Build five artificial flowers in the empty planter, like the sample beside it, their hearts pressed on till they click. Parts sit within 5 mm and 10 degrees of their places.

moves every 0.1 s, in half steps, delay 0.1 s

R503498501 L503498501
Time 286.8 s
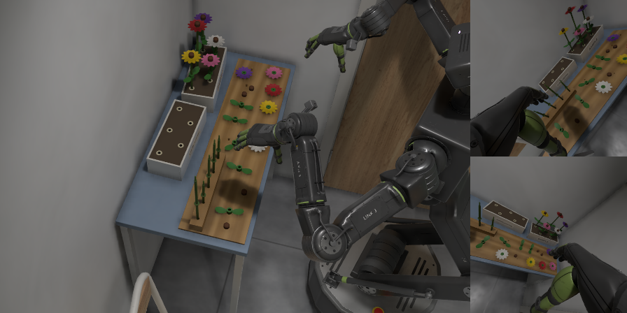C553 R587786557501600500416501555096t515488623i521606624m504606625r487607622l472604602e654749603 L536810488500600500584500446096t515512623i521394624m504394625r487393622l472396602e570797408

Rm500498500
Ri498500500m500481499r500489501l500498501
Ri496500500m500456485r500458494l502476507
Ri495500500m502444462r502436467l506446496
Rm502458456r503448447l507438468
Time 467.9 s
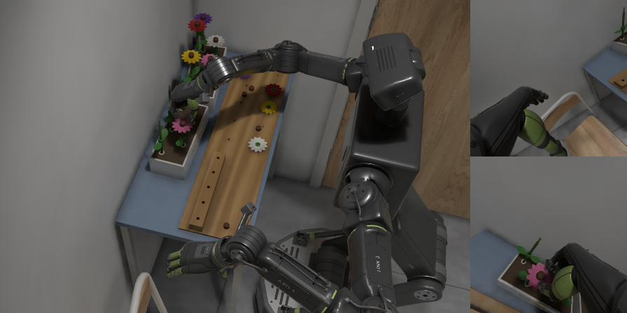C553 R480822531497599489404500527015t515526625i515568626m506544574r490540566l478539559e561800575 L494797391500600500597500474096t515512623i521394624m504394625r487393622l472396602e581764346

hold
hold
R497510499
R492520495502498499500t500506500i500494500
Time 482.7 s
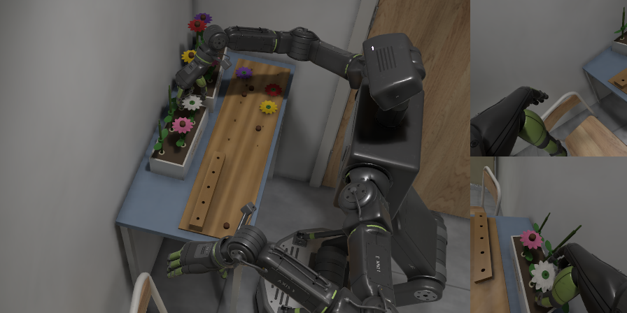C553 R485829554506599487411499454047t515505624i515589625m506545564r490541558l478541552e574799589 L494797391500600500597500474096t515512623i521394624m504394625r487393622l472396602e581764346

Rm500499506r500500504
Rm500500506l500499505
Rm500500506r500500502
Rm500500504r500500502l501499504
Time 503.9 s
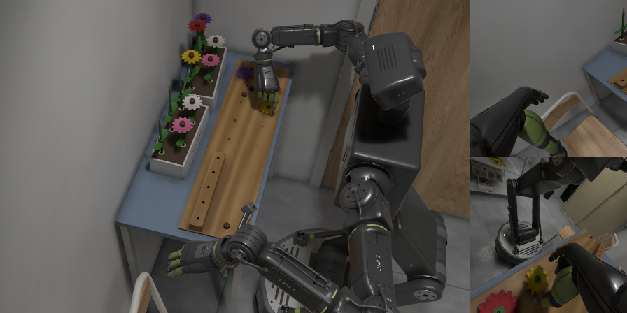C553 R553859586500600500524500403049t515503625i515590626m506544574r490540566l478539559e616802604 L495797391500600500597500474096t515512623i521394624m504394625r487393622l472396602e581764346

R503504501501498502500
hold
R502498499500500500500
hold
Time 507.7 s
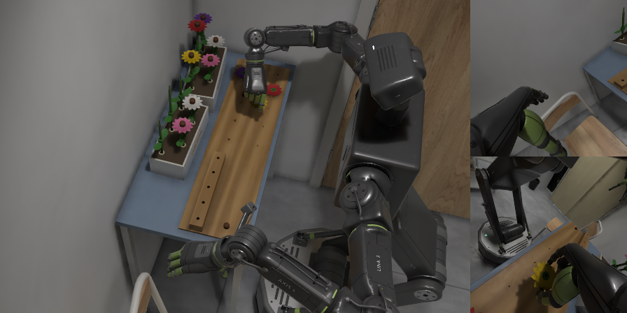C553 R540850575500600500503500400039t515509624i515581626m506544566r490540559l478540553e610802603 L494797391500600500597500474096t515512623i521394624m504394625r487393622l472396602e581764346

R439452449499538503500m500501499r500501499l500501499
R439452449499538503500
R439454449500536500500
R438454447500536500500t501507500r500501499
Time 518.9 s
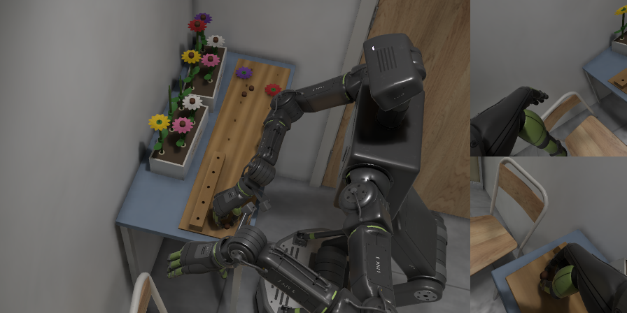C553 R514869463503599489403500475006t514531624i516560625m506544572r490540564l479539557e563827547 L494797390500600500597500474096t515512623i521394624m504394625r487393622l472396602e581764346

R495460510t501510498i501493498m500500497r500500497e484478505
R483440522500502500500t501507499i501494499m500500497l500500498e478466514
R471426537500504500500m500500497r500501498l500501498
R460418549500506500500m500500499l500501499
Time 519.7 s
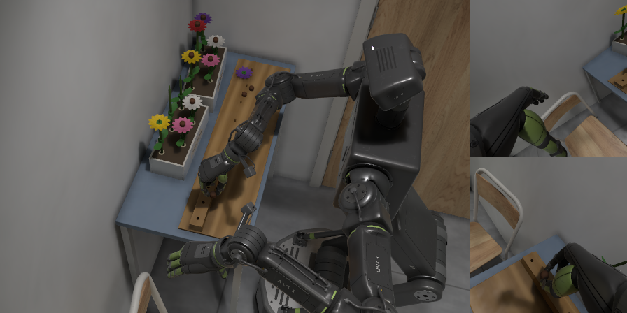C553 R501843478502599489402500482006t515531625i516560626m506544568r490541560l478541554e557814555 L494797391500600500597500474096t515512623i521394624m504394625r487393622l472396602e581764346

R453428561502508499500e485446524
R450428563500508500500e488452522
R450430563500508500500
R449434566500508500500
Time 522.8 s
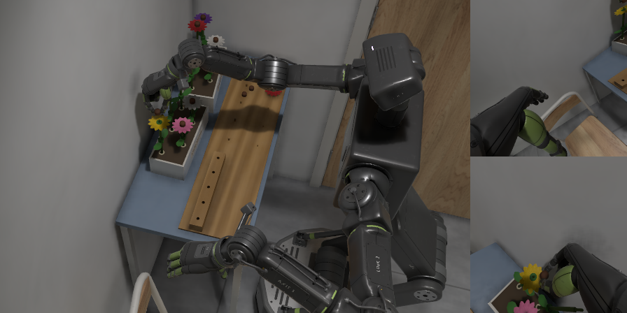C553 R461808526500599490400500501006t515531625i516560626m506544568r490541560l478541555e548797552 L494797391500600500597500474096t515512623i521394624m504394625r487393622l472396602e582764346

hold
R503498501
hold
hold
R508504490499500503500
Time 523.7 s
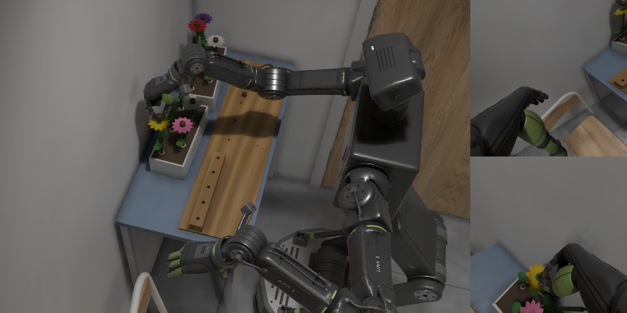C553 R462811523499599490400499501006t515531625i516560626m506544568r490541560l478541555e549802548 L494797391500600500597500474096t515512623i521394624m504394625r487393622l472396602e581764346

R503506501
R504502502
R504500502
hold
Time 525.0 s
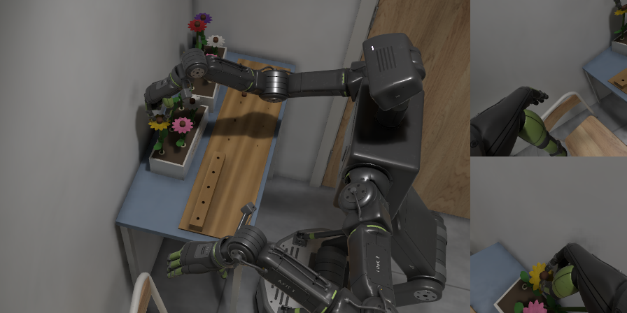C553 R462814522498599490400498501011t515528625i515563626m506544568r490541560l478541555e550804548 L494797391500600500597500474096t515512623i521394624m504394625r487393622l472396602e581764346

Ri500502499m500500505
R503496501m500499503r500500502l501499503
R503488501t499501500m500500502
R503480501499500498500m500500502r500500502
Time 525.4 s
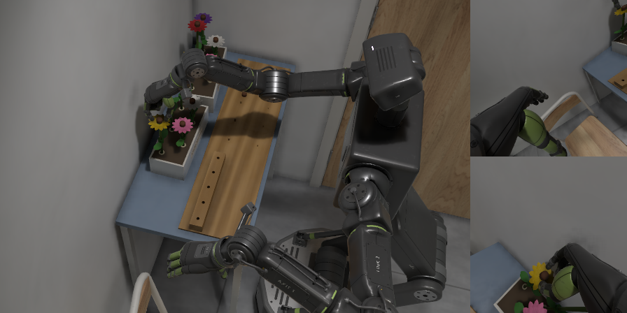C553 R462813522498599490400498501015t516526624i516568625m507543573r490541563l479539558e550804548 L494797391500600500597500474096t515512623i521394624m504394625r487393622l472396602e581764346

R503482501r500500502
R502486499499502498500
Rr500499501
hold
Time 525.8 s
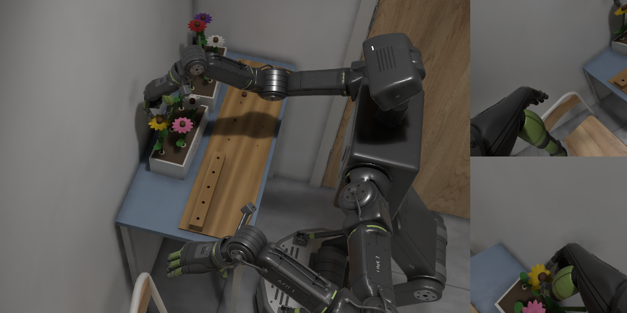C553 R462811522500599489400500501014t515527624i516568625m507543574r490541565l479539559e549802547 L494797391500600500597500474096t515512623i521394624m504394625r487393622l472396602e581764346

hold
R504498502t500505500i499496500
hold
Ri500496500
Rt500504500i500495500
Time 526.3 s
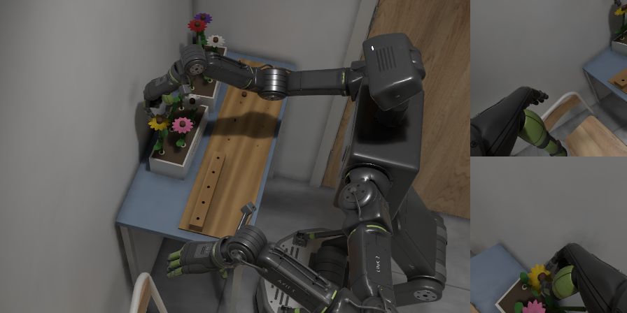C553 R462810522500599489400500502009t515530624i515565625m507543574r490540566l479539560e548802547 L494797391500600500597500474096t515512623i521394624m504394625r487393622l472396602e581764346

Rt500504500
Rt500504500i501495500
Rt500504500i501495500
Rt500504500i501495500
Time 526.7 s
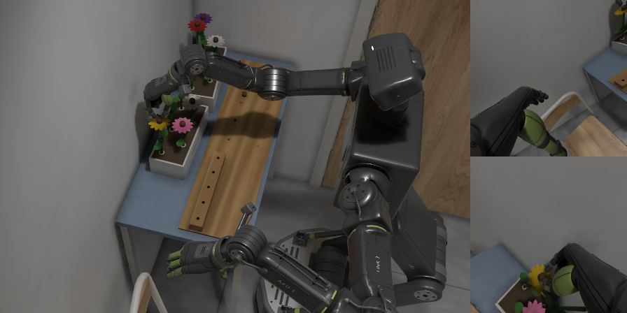C553 R462810522500599489400500502001t515535624i516559625m507543574r490540566l479539560e548802547 L494797391500600500597500474096t515512623i521394624m504394625r487393622l472396602e581764346

Rt500504500i500495500
Rt500504500i500495500
Rt500504500i501495500
Rt500504500
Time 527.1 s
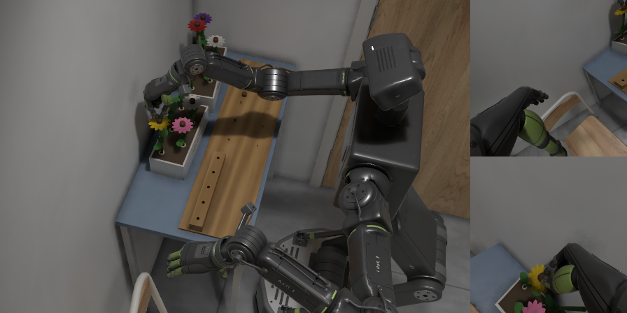C553 R462810522500599489400500502000t515539624i516554626m507543574r490540566l479539560e548802547 L494797391500600500597500474096t515512623i521394624m504394625r487393622l472396602e581764346

R503502501t501510497i502489496m500500499l500500499
R503510501t503525489i505474488m500500497r500500497l500500498
R503516501t502518493i503481492l501500497
R504520502t504529485i506471484m500500497r500500497
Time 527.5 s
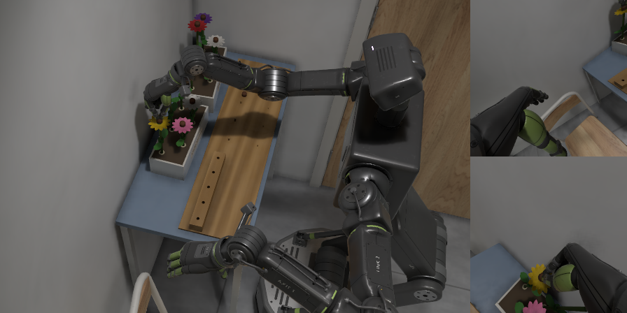C553 R462811522499599489400500502000t515542624i517551625m507543573r490540565l479539559e549802547 L494797391500600500597500474096t515512623i521394624m504394625r487393622l472396602e581764346

R502526503t506539476i509461474m500500497r500500497l501500497
R502530503m500500497
R502532503m500500497r500500497l500500498
Rt506536479i508463476m500500497r500500497l500500498
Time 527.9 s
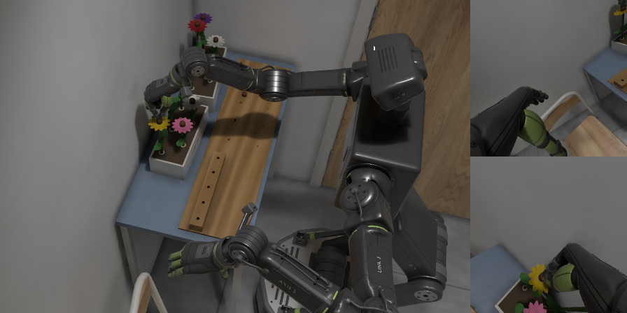C553 R462811522498599489400498502000t514543624i517551625m507543569r491540561l479539555e549803547 L495797390500600500597500474096t515512623i521394624m504394625r487393622l472396602e581764346

Rt506533482i508465479m500500497l500500498
Rt506532483i507466480m500500497r499501498l500501498
R502526506m500501498
R503516505t506530485i507468482r499502499
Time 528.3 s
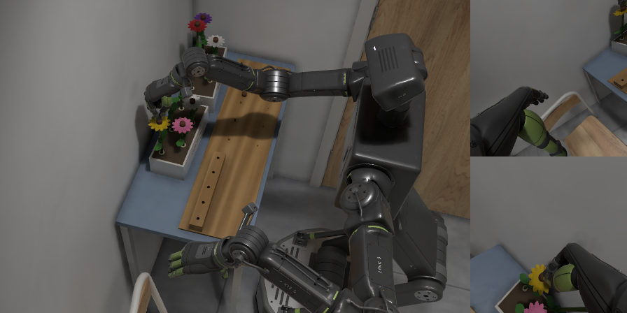C553 R462811521497599489400498502000t513544623i517551625m507543565r490540558l479540553e549803547 L495797390500600500597500474096t515512623i521394624m504394625r487393622l472396602e581764346

R503506505t505526487i505472485r500501500
R502496506t503509495i502490495m500500504r500500502l500500503
R503490508t502489500i498513501m500499507r500499506l500499503
R505486508t502482501i498519500m500499508r500499505l500499507
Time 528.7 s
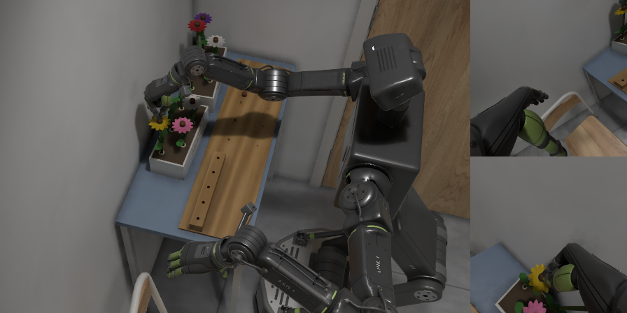C553 R462811522500599489400500502000t513543624i517551625m507544565r490541558l479540553e549802547 L494797391500600500597500474096t515512623i521394624m504394625r487393622l472396602e581764346

R507486507i498516500m500500506
R507492503t500490501m500500502r500500502
Rm500500501r500500502
Rr500500502
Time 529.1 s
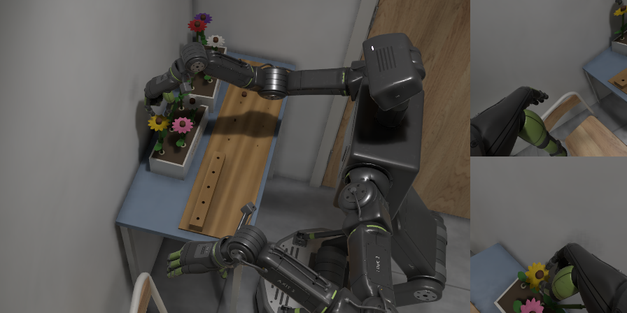C553 R463809523500599489400500502014t515526624i515567625m507543574r490540563l478539559e549802548 L494797391500600500597500474096t515512623i521394624m504394625r487393622l472396602e581764346

Rr500500502
hold
hold
R498508497500498500500
R494520490t500506500i500496500
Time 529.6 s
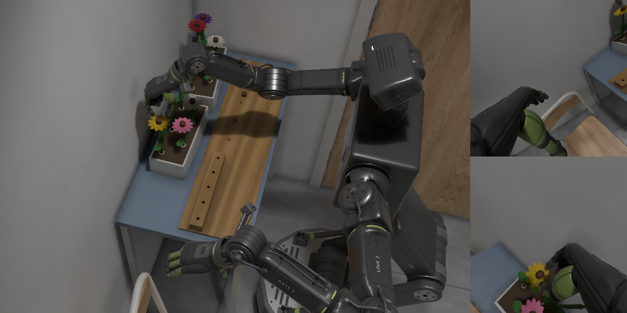C553 R463809523500599489400500502015t515525624i515568625m507543574r490540566l478539560e549802548 L494797391500600500597500474096t515512623i521394624m504394625r487393622l472396602e581764346

R496522490
R501514497i500496500
Rt500505500i500496500
Rt500504500i500496500
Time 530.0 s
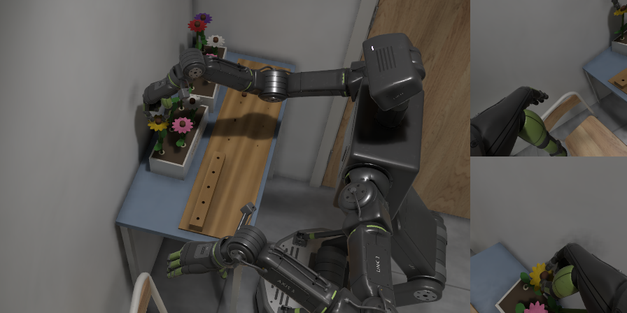C553 R461814521500599489400500501008t515531624i515564625m507543574r490540566l478539560e549803546 L494797390500600500597500474096t515512623i521394624m504394625r487393622l472396602e581764346

Rt500500499i500499500
Rt500502499i500497499m500500499r500500499l501500499
R503494501m500500498r500501498l501500498
R504490502t500505499i500496499
R504488502m500500498r500501498l500500498
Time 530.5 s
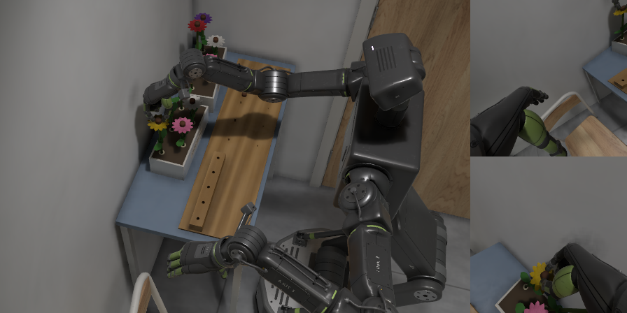C553 R461813522500599489400500501007t515531624i515563625m507543573r490540565l479539558e549803547 L494797391500600500597500474096t515512623i521394624m504394625r487393622l472396602e581764346

R504490502
Rm500500498
Rr500500499l500500499
hold
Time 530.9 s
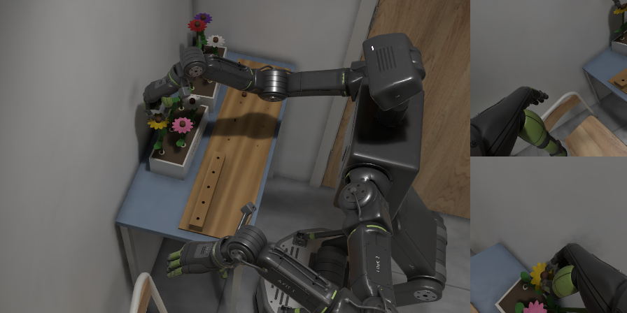C553 R462812522500599489400500501006t515532624i515563625m507543571r490541563l479539557e549803547 L494797391500600500597500474096t515512623i521394624m504394625r487393622l472396602e581764346

hold
hold
hold
hold
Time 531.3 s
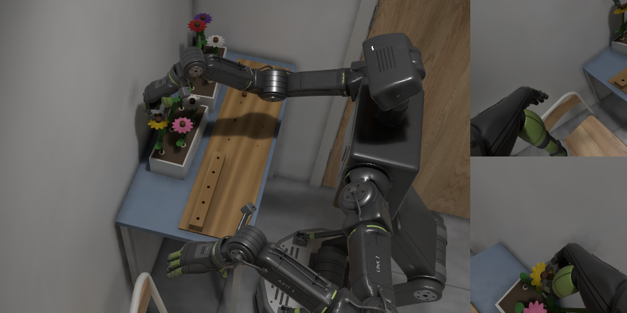C553 R462812522500599489400500501006t515532624i515563625m507543570r490541562l479539556e549803547 L494797391500600500597500474096t515512623i521394624m504394625r487393622l472396602e581764346

hold
hold
hold
hold
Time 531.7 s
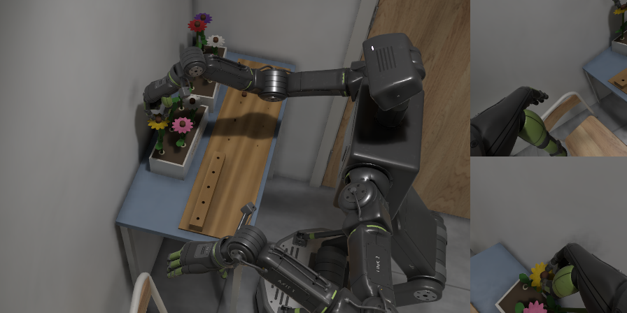C553 R462812522500599489400500501005t515532624i515562625m507543570r490541562l479539556e549803547 L494797391500600500597500474096t515512623i521394624m504394625r487393622l472396602e581764346

hold
hold
hold
hold
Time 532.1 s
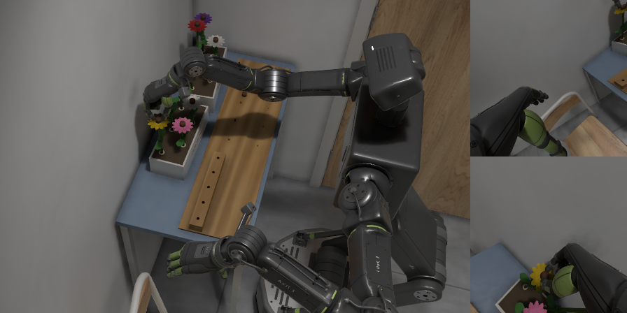C553 R462812522500599489400500501005t515533624i515562625m507543570r490541562l479539556e549803547 L494797391500600500597500474096t515512623i521394624m504394625r487393622l472396602e581764346

hold
hold
hold
hold
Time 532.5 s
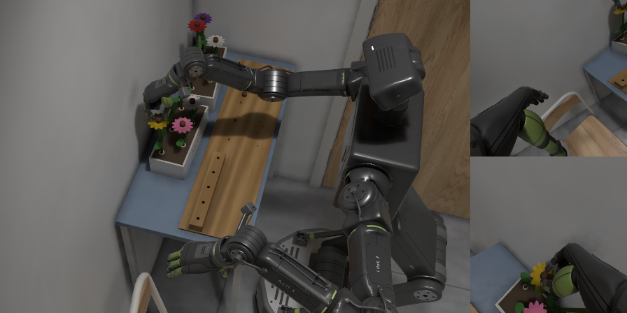C553 R462812522500599489400500501005t515533624i515562625m507543570r490541562l479539556e549803547 L494797391500600500597500474096t515512623i521394624m504394625r487393622l472396602e581764346

R504498502500504500500
R504500502500508500500
R504502500500510500500
R504502500500510500500
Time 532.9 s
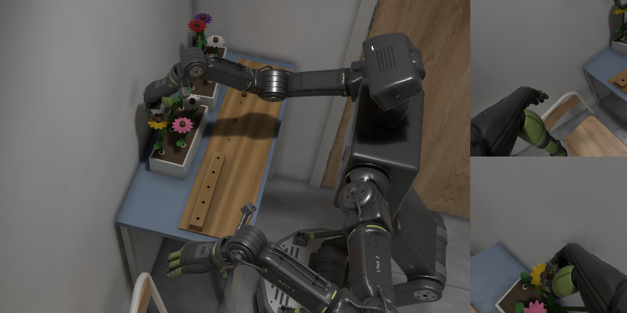C553 R462812522500599489400500504005t515533624i515562625m507543570r490541562l479539556e549803547 L494797391500600500597500474096t515512623i521394624m504394625r487393622l472396602e581764346

hold
R503498501500504500500t501503499
hold
R504498502
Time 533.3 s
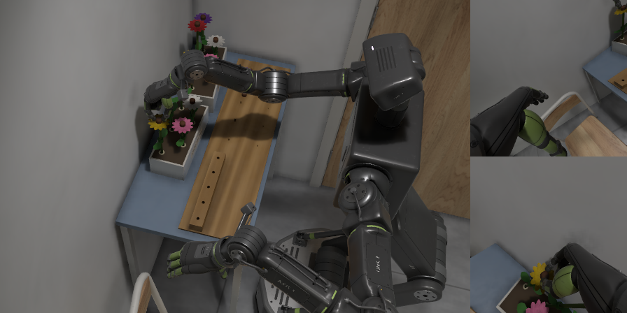C553 R462813522499599489400500509005t515533624i515562625m507543570r490541562l479539556e549803546 L494797390500600500597500474096t515512623i521394624m504394625r487393622l472396602e581764346

hold
hold
hold
Rt500502500i500498500
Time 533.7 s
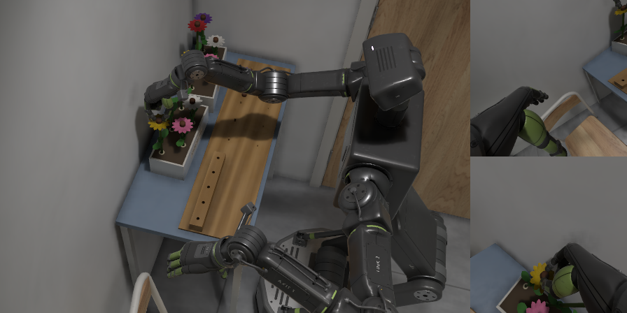C553 R462813522499599489400500509005t515533624i515562625m507543570r490541562l479539556e549804546 L494797391500600500597500474096t515512623i521394624m504394625r487393622l472396602e581764346

Rt500501500i500499500
Rt500499500i500501500
Rt500497500i500503500
Rt500495500i500505500
Rt500495500m500500501
Rt500496500i500503500m500500502r500500502l500500502
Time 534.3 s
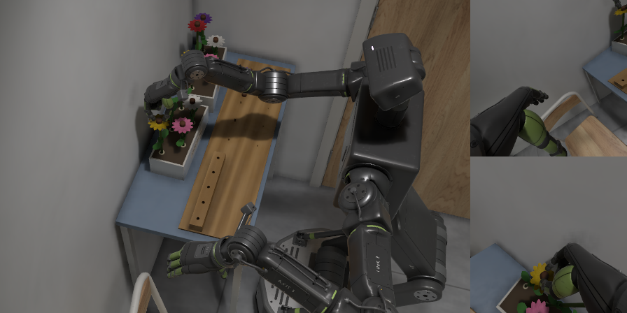C553 R462813522499599489400500509009t515530624i515565626m507543570r490541562l479539556e549804546 L494797391500600500597500474096t515512623i521394624m504394625r487393622l472396602e581764346

hold
Rm499500502
Rt500499500m499500502r500500502l500500501
R503494501t500494500i500505500
R502480503t500482500i500517500l501500501
